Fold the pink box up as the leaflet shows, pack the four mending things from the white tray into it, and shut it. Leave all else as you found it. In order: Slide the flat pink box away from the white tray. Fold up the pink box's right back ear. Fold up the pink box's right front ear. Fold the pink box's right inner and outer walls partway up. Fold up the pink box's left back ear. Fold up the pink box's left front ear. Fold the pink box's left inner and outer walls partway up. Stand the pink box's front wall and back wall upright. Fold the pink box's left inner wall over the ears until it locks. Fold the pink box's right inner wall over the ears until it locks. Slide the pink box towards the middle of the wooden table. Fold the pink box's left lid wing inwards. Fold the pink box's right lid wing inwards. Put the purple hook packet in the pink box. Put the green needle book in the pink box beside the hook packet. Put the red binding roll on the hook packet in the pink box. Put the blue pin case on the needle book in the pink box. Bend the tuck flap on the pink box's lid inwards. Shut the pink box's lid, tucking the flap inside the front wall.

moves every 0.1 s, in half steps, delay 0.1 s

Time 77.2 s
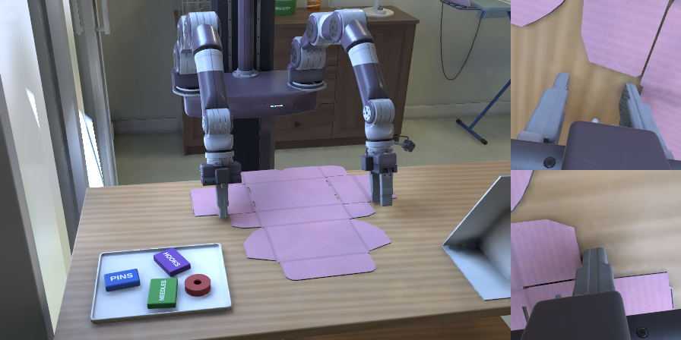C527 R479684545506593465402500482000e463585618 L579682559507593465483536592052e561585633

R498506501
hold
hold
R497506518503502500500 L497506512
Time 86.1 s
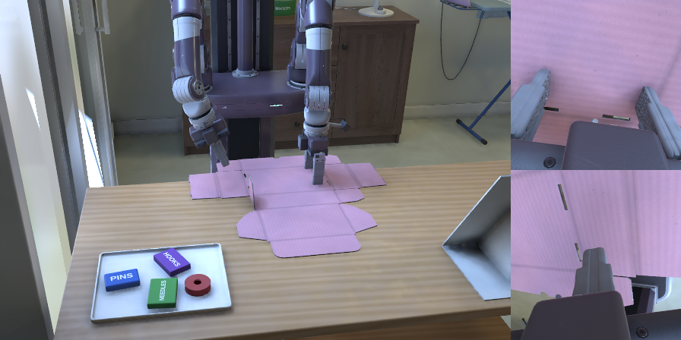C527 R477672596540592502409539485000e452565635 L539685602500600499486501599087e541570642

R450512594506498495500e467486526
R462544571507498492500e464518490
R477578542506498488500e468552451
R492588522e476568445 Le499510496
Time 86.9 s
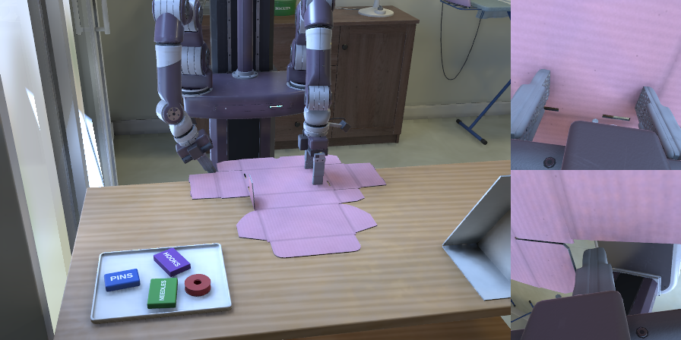C527 R469691615548587508414549486000e442575631 L539685602500600499486501599087e541570642

R514460502
R521450504
R534442504
R548446505499500506500
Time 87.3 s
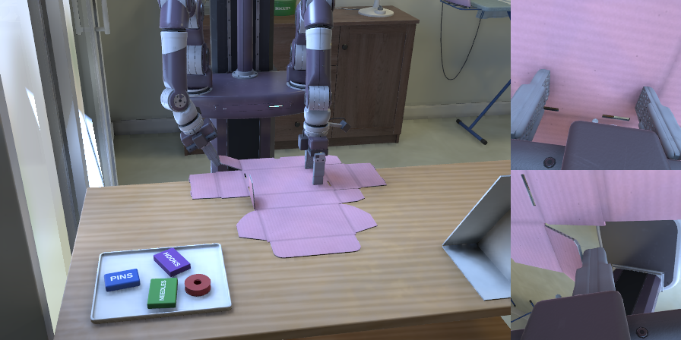C527 R472681616547588508413548486000e445568636 L540685602500600499486501599087e541570642

R555456507499500511500
R560470511498500514500
R564484510497500518500
R564504510497500518500
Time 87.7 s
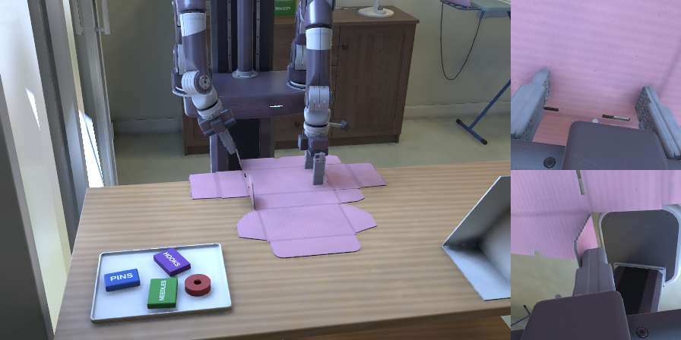C527 R484673618539592506409540485000e454559645 L540685602500600499486501599087e541570642

R562520510497500518500
R553538509498500517500
R543546506498500514500
R524532504499500508500
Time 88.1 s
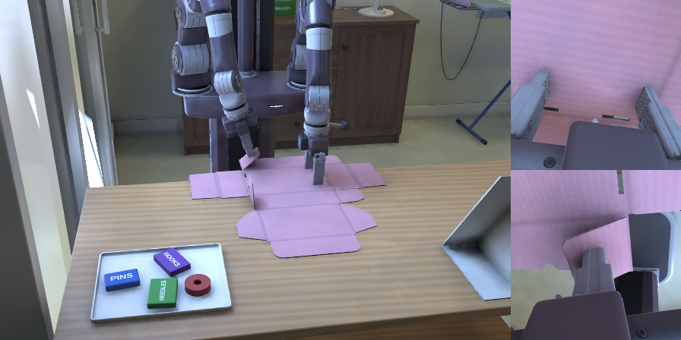C527 R497679620526596504405526485000e467560645 L540685602500600499486501599087e541570642

R508512501
hold
hold
hold
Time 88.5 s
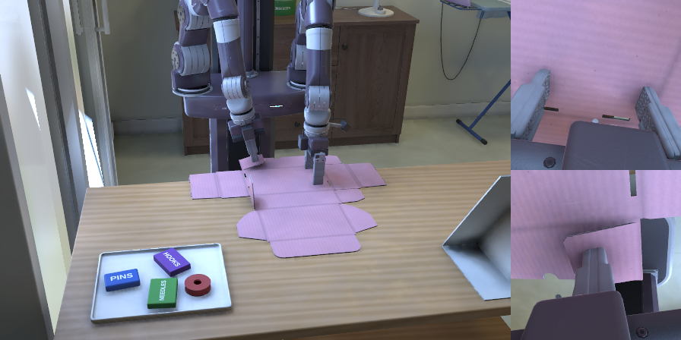C527 R499682620524597504404524485000e471563644 L540685602500600499486501599087e541570642

hold
hold
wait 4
R473476498492502496500
R445452495484506493500
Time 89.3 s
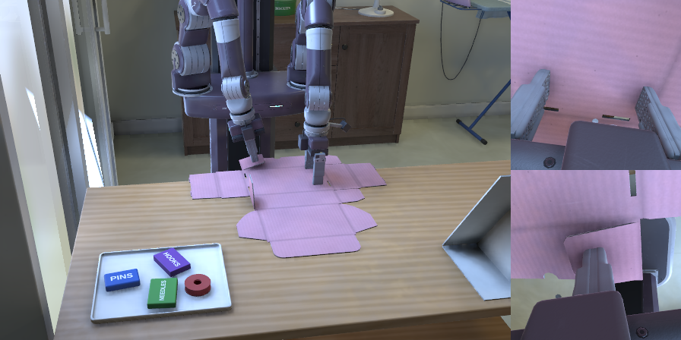C527 R498681620524597503404524484000e471563644 L540685602500600499486501599087e541570642

R434450494481508489500
R433466493483510488500
R433496490483518485500
R436526487484524480500
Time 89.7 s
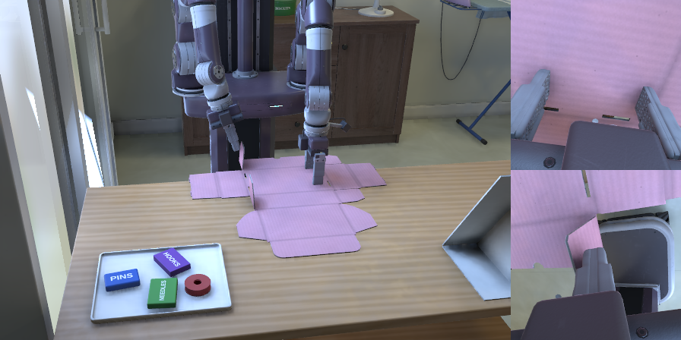C527 R484672619533594488406531488000e458557655 L540685602500600499486501599087e541570641

R438542486482524478500e456552515 Le498508491
R438544486482524478500
R438546483485526478500e456554487 Le498508491
R444552481487524480500e454558465 Le500508490
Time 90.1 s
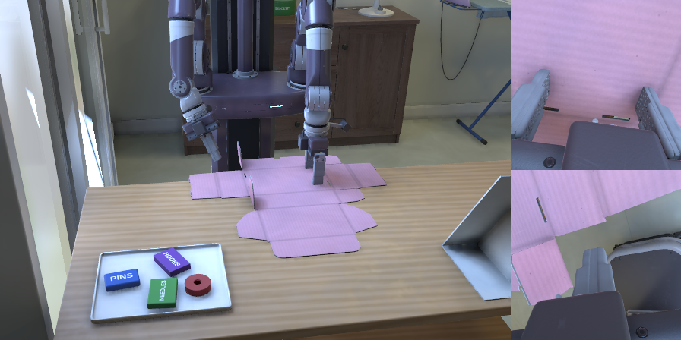C527 R470681616544585470411546500000e447567660 L540685602500600499486501599087e541570641

R467572472490516488500e463570438 Le500508490
R490586462495508497500e477580421 Le500508490
R502576455e495570430 Le500508490
R508548455
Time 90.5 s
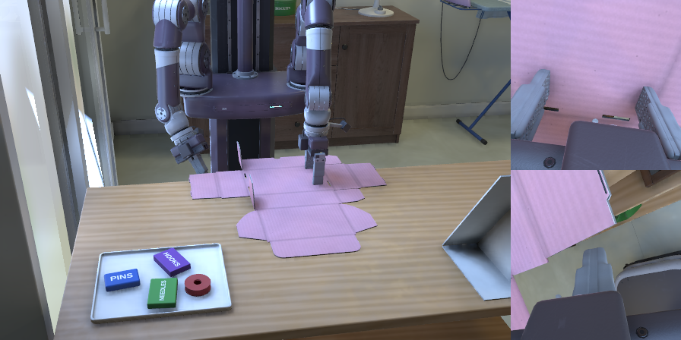C527 R464697610548579462416553505000e439582648 L540685602500600499486501599087e541570641

R508510468
R505478483
R502458496
R504450502
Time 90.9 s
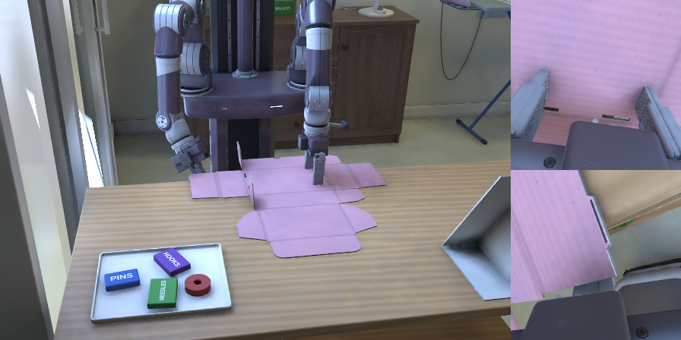C527 R465697604547579462415553505000e440586642 L540685602500600499486501599087e541570641

R510442502500496500500
R517436505500492503500
R529434507499484506500
R542432507498476507500
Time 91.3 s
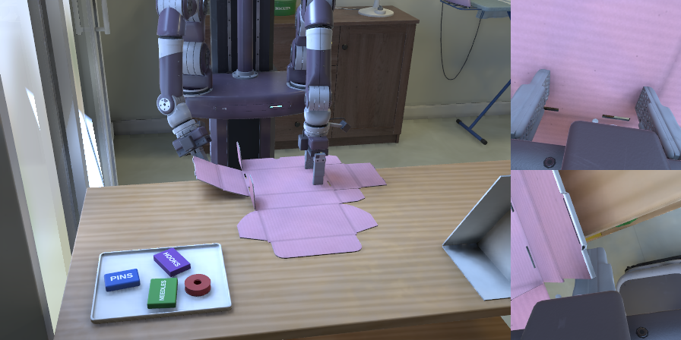C527 R467685605547580463414551502000e442575648 L540685602500600499486501599087e541570641

R552436507499474508500
R557440508503476510500
R553438506511480514500
R548436502518484519500
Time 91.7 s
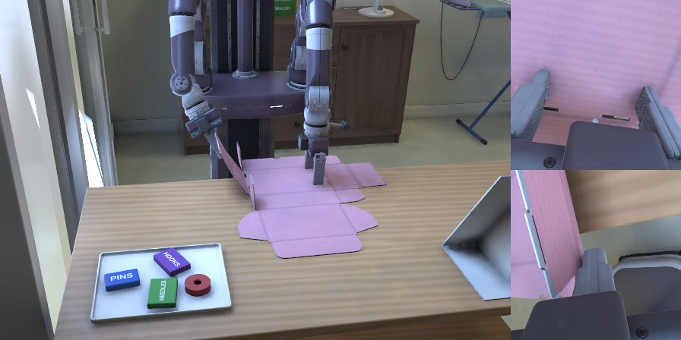C527 R477671607546584472411545487000e448563655 L540685602500600499485501599087e541570641

R549440497522488524500
R553450493520490525500
R561474500510494525500
R566496506502498524500
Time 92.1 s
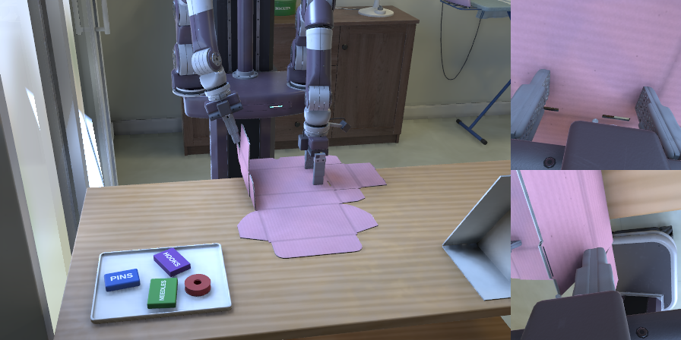C527 R488660606532594487406530485000e456552655 L540685602500600499485501599087e541570641

R546502506497500515500
hold
hold
hold
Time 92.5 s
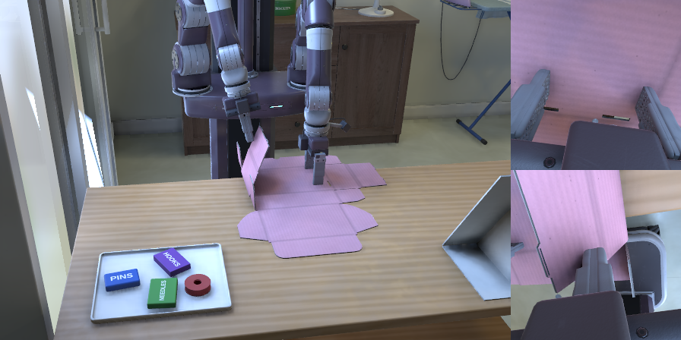C527 R495660607523596486403521485000e463551655 L540685602500600499485501599087e541570641

hold
hold
hold
R470492504499494493540
R441484509498488488540
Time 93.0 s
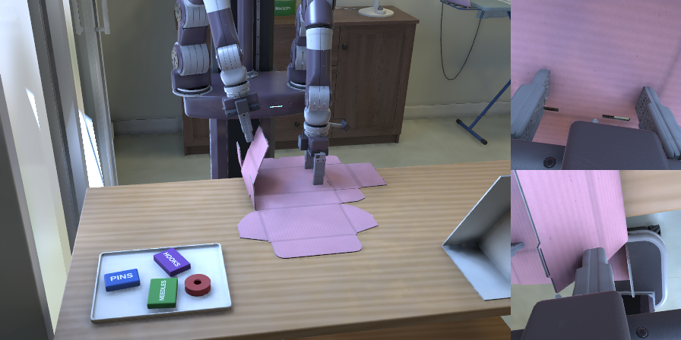C527 R495660607524596486404522485000e463551655 L540685602500600499485501599087e541570641

R445476531493482498540
R466476550489476512540
R491484540489470519540
R508494517494466518519 L503506503501500502500
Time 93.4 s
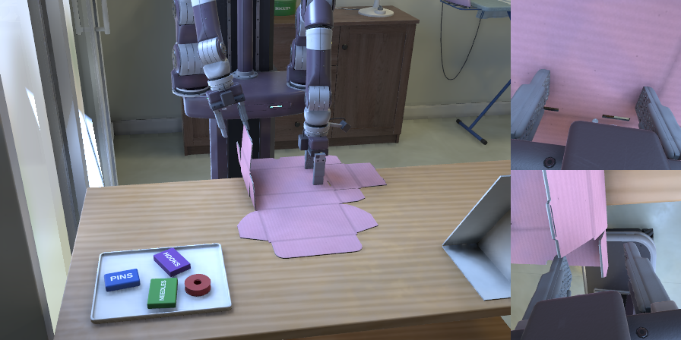C527 R485656613527595485407522471069e455547664 L540685602500600499485501599087e541570641

R519500498497464515500 L504474502501494502500
R525502490498464514500 L506438501500488503460
R528502490500464513500 L512436496498478504460
R528502490499464511500 L520458489498470507460
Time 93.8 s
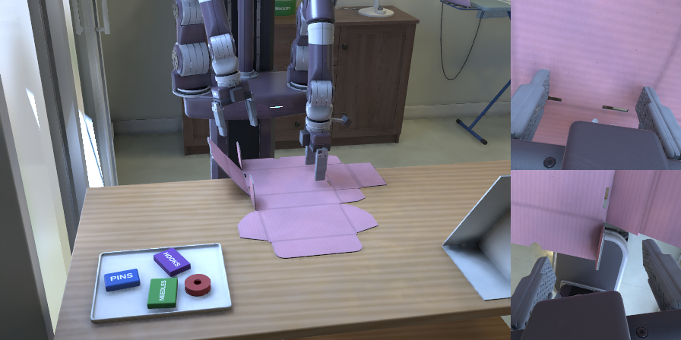C527 R488655614519597487415510448088e458548664 L540679602499600499481501598083e542566644

R526502487499464511500 L526478484498464510460
R526504487498464514500 L526486484498464510460
R526506487497464512500 L527488486498466510487
R524506486499466511500 L527488486498466510500
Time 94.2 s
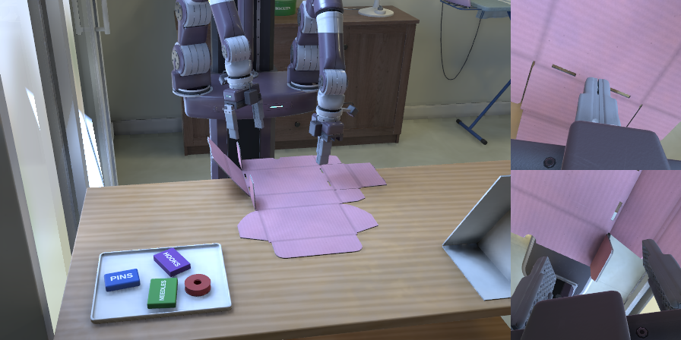C527 R494656611512599491432502426088e463550659 L545673599493600497458500591000e546564647

R520510484500466510500 L527490486496464508500
R516518482501464507500 L526490484496464508500
R509526480502462506500 L526488484495466509500
R505530478501462504500 L527490486496466511500
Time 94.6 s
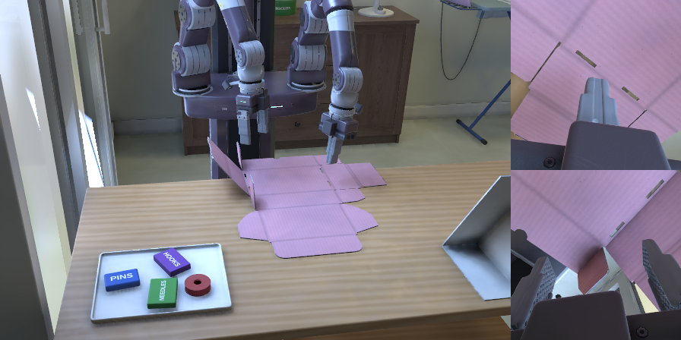C527 R499659607506600493454497411088e468553653 L551671595487599492435498576000e551564648

R504532476501464504500 L527490486498466510500
R502532478503464503500 L524490486498466510500
R502532478503464503500 L524492486499466511500
R502532478501464504500 L526494484499466511500
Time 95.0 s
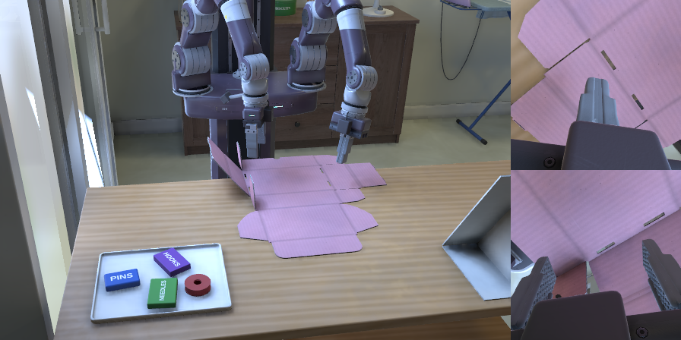C527 R500666602504600497481498402088e472559645 L557669592483597485418494558000e555564648

R504534476501462504500 L526494484500466513500
R502540478503464503500 L524496486500466513500
R502552483503474503500 L524498486503468513500
R500562490500484503500 L524498486503468513500
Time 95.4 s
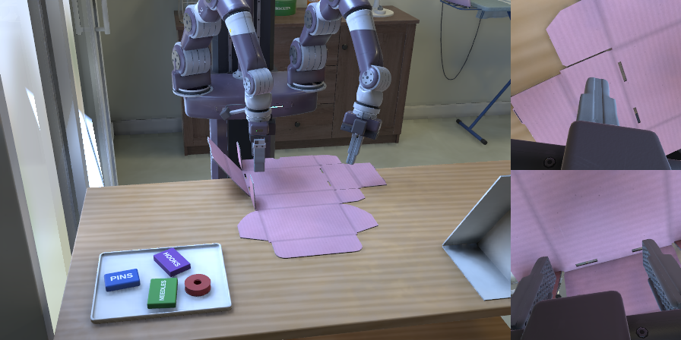C527 R501674597501600500509500400088e476566638 L563668588477595481407485535000e560565648

R499550496498492501500 L524496486501466514500
R500530500 L523496484501466514500
R500520503 L524496486501468514500
R498518504 L523498484501468514500
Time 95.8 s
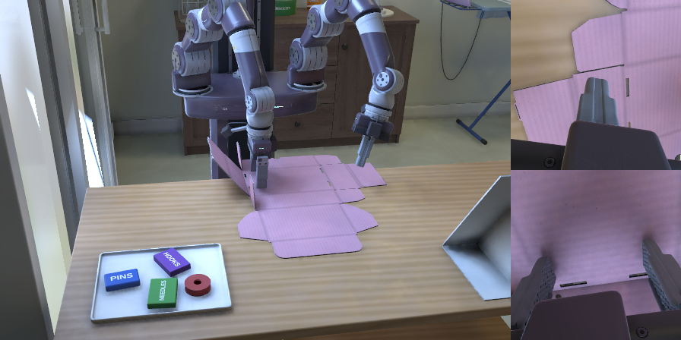C527 R501684595500600500517500401088e479573633 L569668585473593476404474511000e564568647

R497514503 L525498483503466516500
R497514503 L523500484503470513500
L514500492501482507500
L503498497
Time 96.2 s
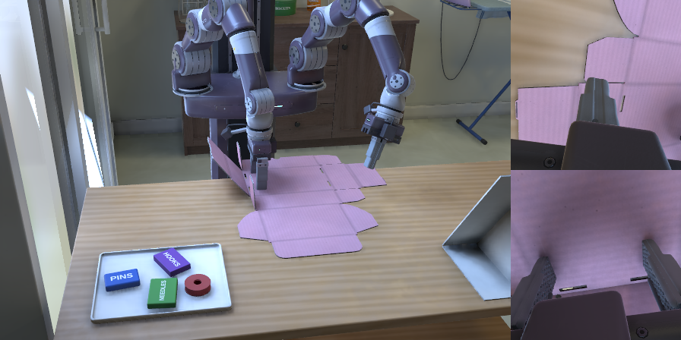C527 R502685595500600499517499401088e479573632 L574668581468590471408464487000e569571645

L500498500500498500500
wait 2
L497498500
hold
L496498498
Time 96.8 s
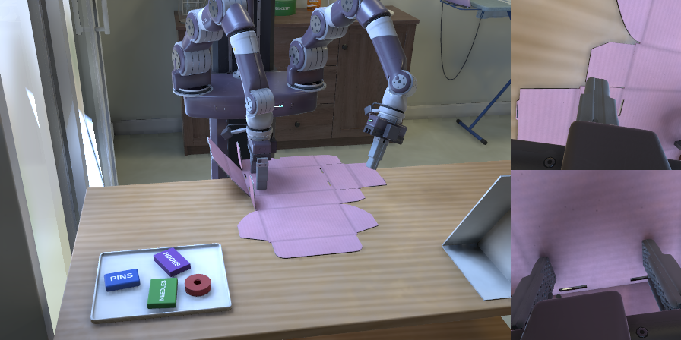C527 R502685595500600499517499401088e479573632 L575668581468590470409463484000e569571646

hold
hold
hold
R497512503491500508500
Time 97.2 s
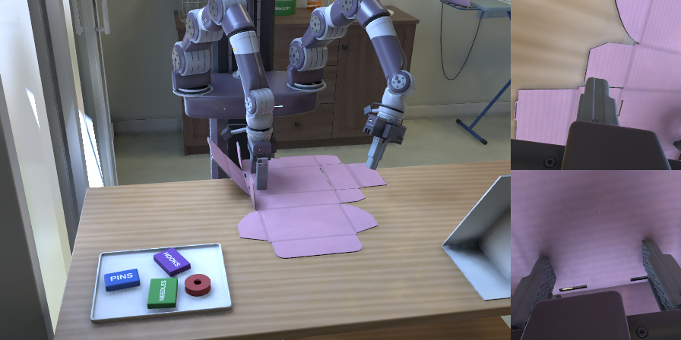C527 R502685595500600499517499401088e479573632 L575668581468590470408463484000e569571645

R496510501480500513500
R496508501474502516500
R496508501471502515500 L497504497498502501500
R496508501471502515500 L503532488495512507500
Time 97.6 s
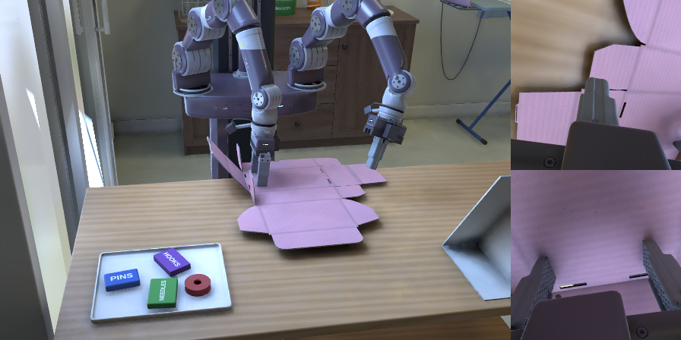C527 R502684595491599486516487402088e482572636 L575668581468590470409463485000e569571645

R497510500473504514500 L507562479492520509500
R496512498483502508500 L502570483493516508500
L495556491
R496516498496500501500 L482522497497502500500
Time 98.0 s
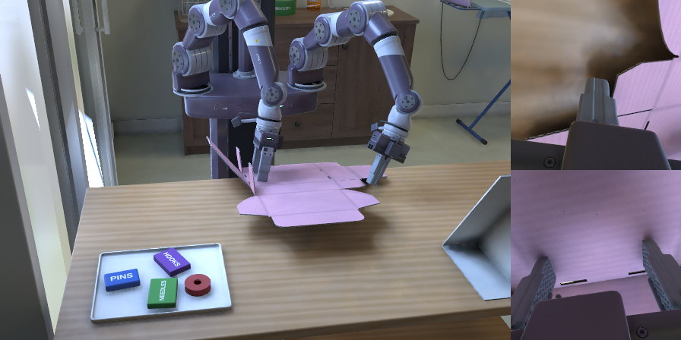C527 R502683596484595473516476404088e486571641 L575680578460587471410457496000e574581640

L473492501
L477470503498500501500
L485460507500500503500
L476452509499502506500
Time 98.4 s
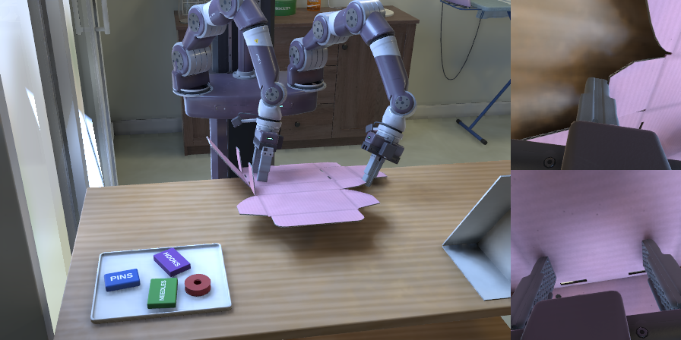C527 R502683596483595473516476404088e486571641 L571678578460586469410457497000e573581640

L463446509499502506500
L449448507501502502500
L441456504502500493500
L438470499504498486500
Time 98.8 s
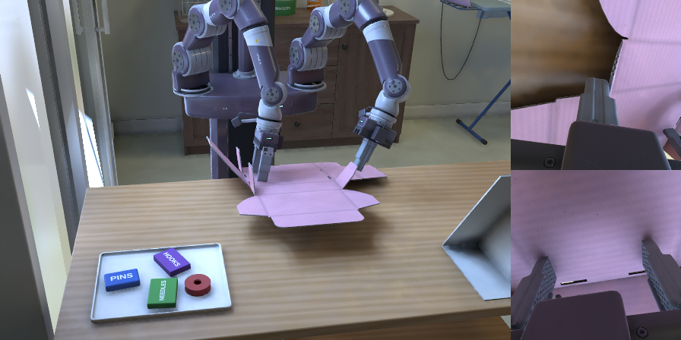C527 R502683596483595473516476404087e486571641 L564667580459586469410456497000e568573644

L435484493503496482500
L436502487503496482500
L438520483503496482500
L447536481505496483500
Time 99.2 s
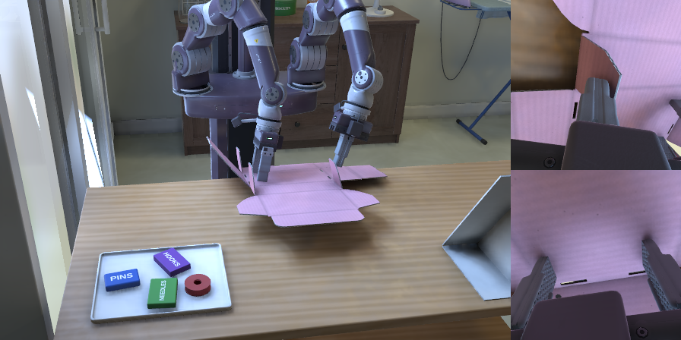C527 R502683596484595473516476404087e486571641 L550665578471591471406468494000e556566646

R496516495497500500500 L458546480503496485500
R496520495505500496500 L476540483505496493500
R495522497512500493500 L491528489507498499500
R495522497514500492500 L499520493510498502500
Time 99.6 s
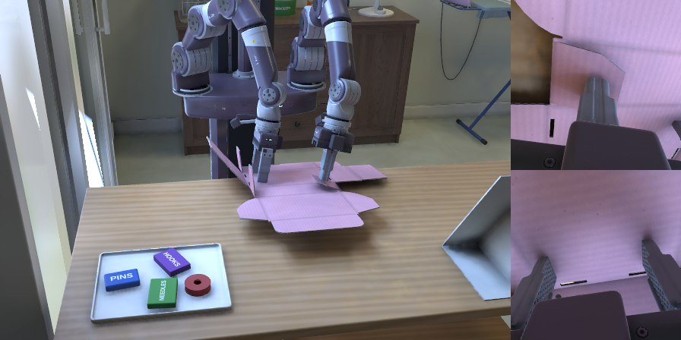C527 R502683596486597478517480403087e485571640 L543674574479594473403476490000e549571640

R496520498514498492500 L501520494511498501500
R496520498512500490500 L502520496511498501500
R496520498512500490500 L502520496510498502500
R496520498514500492500 L500520497508498501500
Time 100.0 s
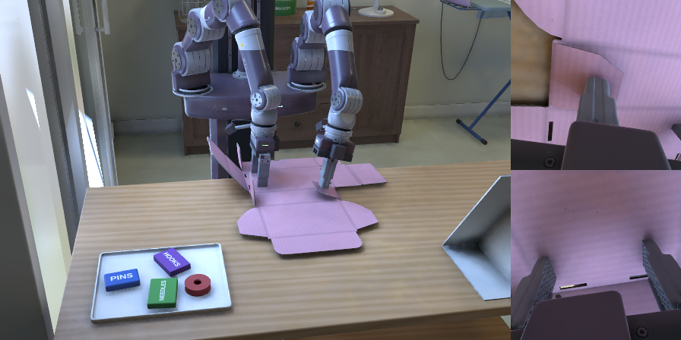C527 R502685596495600492517493402088e482572635 L543678573479596481404476486000e550576636

R494518499512500493500 L502518499508498501500
R494516499505502496500 L500512500506500501500
R494516499500502500500
L499500498
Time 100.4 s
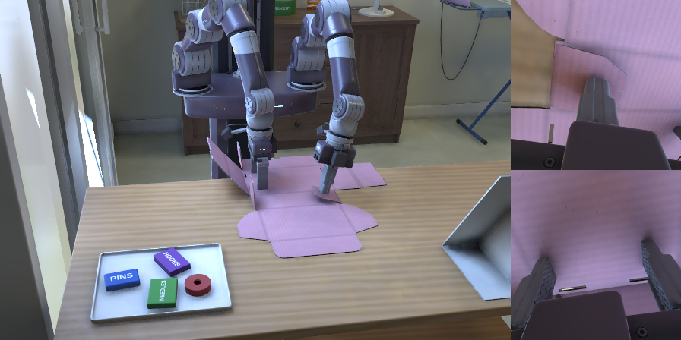C527 R502685595501600499517499402087e480573632 L543682573478597486404476485000e550580633

hold
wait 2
L499500498
L497502497
hold
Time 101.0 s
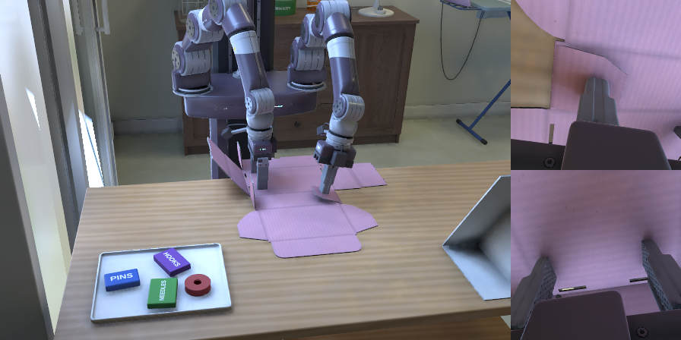C527 R502685595500600499517499402087e480573632 L543682573478597486404476485000e550580632

hold
L499500498
hold
L514486504500500503500
L538464513500500510500
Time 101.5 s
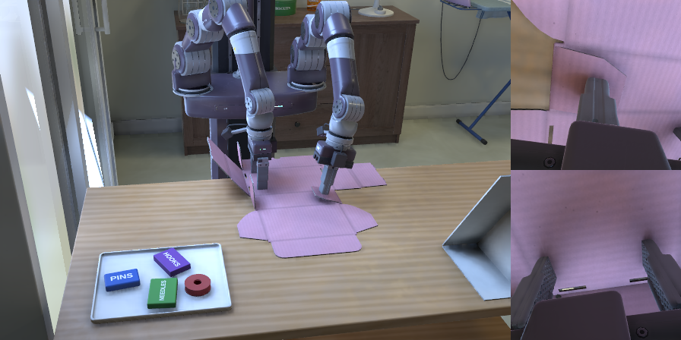C527 R502685595500600499517499402087e480573632 L543682573478596486404476485000e551580633

L556450525501500514500
L560448534501502514500
L551462554502502512500
L534486583503502510500
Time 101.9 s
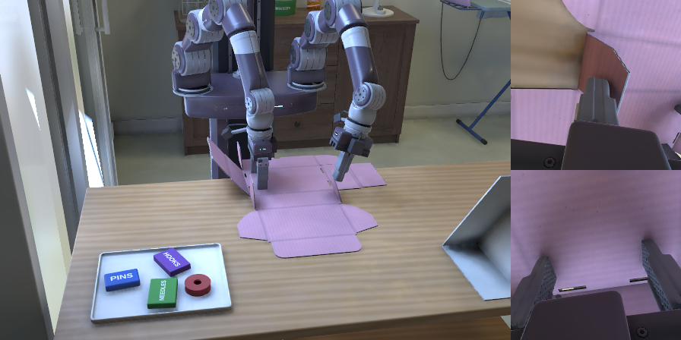C527 R502685595500600499517499402087e480573632 L554673577470594486407468485000e558575638

L521500603503502507500
L519504610505502506500
L518506611507502505500
L518508611507504505500
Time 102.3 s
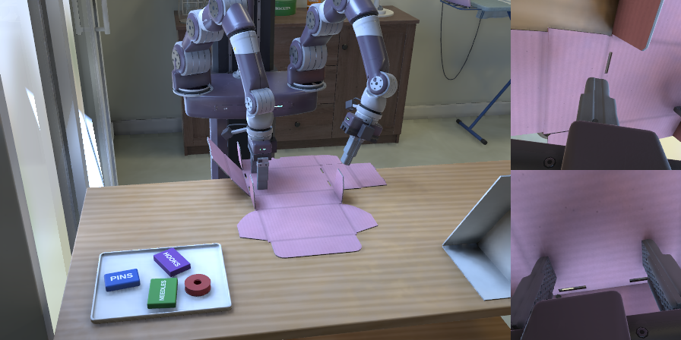C527 R502685595500600499517499402087e480573632 L561671598464592488409462486000e564567648

L518508611507504505500
L519508610507502505500
Re502510496 L517526594507502505500e535498521
L510562564504502505500
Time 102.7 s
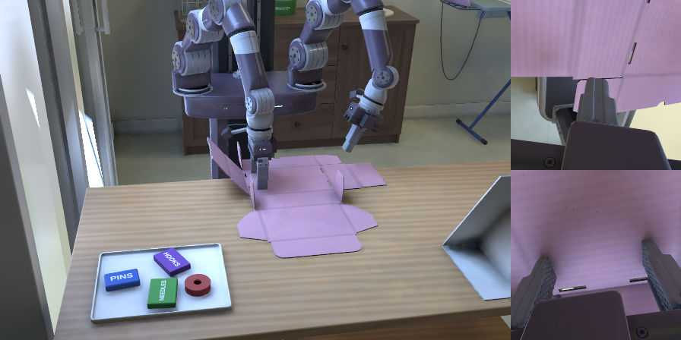C527 R502685595500600499517499402087e480573632 L566673622460591491410459486000e569562658

L505586535503502503500
L497586515
L488556504
L476514499500500500500
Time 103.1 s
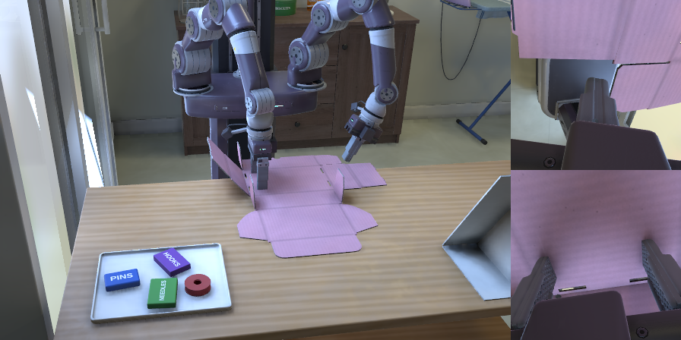C527 R502685595500600499517499402087e479573632 L567688631457590493411456487000e578571654

L475482497
L482464497501498502500
L483454495501498504500
L472446494499500506500
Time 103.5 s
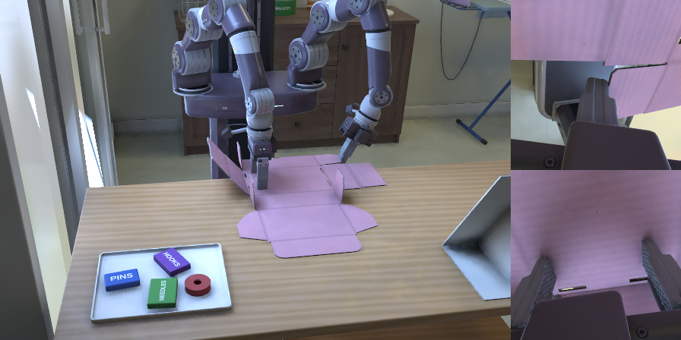C527 R502685595500600499517499402087e479573632 L563687631456590493411456486000e575570653

L460444491
L447452491500500497500
L441464491502500490500
L437476489503500485500
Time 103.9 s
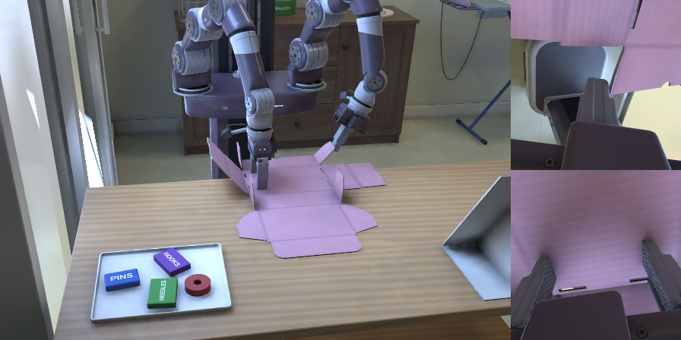C527 R502685595500600499517499402087e479573632 L556676629456589493412455487000e567561658

L436494487503500482500
L434512489503500482500
L441528491503500482500
L453544492503500485500
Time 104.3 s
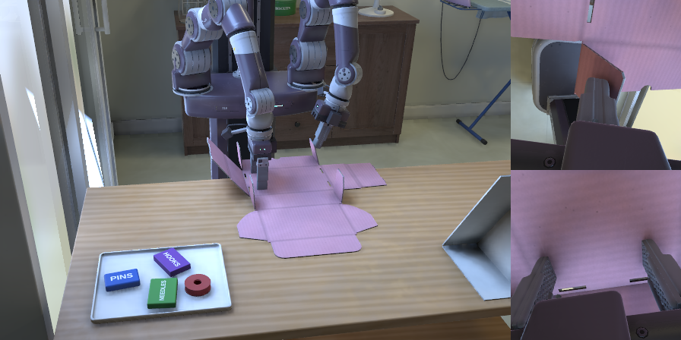C527 R502685595500600499517499402087e479573632 L542674627468595495407468486000e553557658

L468542495501500489500
L485522497501500494500
hold
hold
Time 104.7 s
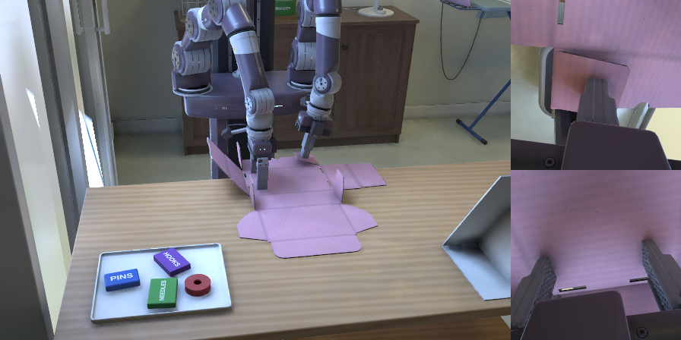C527 R502685595500600499517499402087e479573632 L535682626477597496404476485000e546561653

hold
hold
hold
hold
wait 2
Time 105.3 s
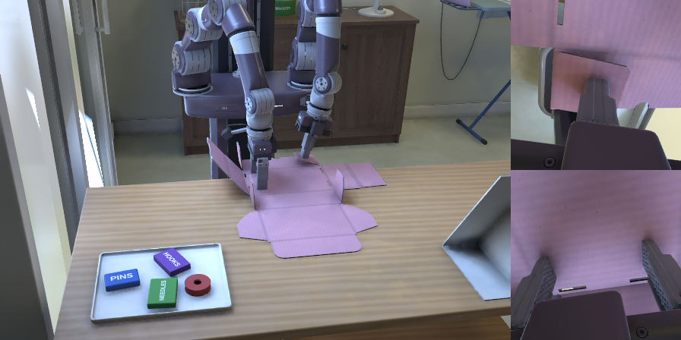C527 R502685595500600499517499402087e479573632 L535682626476597496404476485000e546561653

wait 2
L525476506493498501500
L553452511483496501500
L568452515478492502500
L570466513476488502500
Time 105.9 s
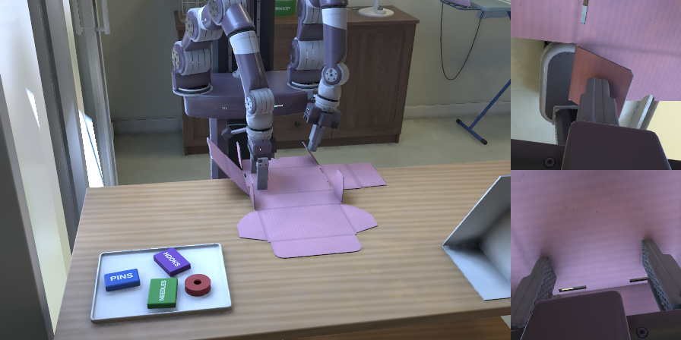C527 R502685595500600499517499402087e479573632 L542675628476596487405474485000e550557660

L570496510474484503500e538504547
Re505506491 L569526506473478501500e538532531
Re508504488 L569542503472474500500e535552534
Re508506488 L569544503472474500500e537558530
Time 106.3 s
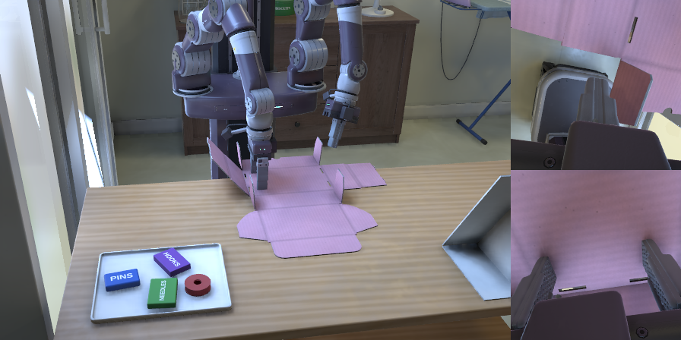C527 R502685595500600499517499402087e479573632 L558676629476591465408468478000e558558671

Re505508491 L569546503472474500500e546560519
Re504508492 L566550499473476501500e553566509
Re506508495 L547570485482484499500e550580488
L525588470
